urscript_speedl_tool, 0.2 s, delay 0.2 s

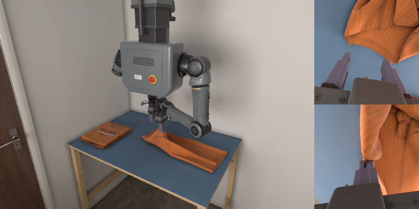R 22 720 1332, 0 100 0, 55 0 84, 2. L -44 762 1607, 1 100 1, -39 1 -92, 60. Base. Camera 892, 0 37 93, 100 1 0

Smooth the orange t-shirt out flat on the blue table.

speedl(in_tool([0.004, -0.036, 0.000, 0.00, 0.00, 0.00]), a=5) # right
rq_move(246) # right
speedl(in_tool([0.014, 0.004, -0.005, 0.00, 0.00, 0.00]), a=5) # left
rq_move(93) # left
set_base([0.000, 0.000, 0.00])
